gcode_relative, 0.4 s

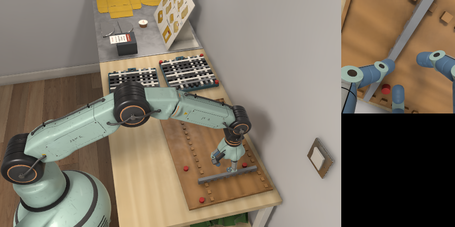R -515 -446 73, 0 0 -100, 72 -69 0, 38, tips 0 -13 147, 29 18 146, -29 17 146. Base. Camera -702 254 1073, 37 -59 -72, -85 -53 0

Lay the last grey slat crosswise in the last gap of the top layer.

G91 G1 X-8.4 Y3.3 Z-11.9 A0.0 B0.0 C0.0 S38.3
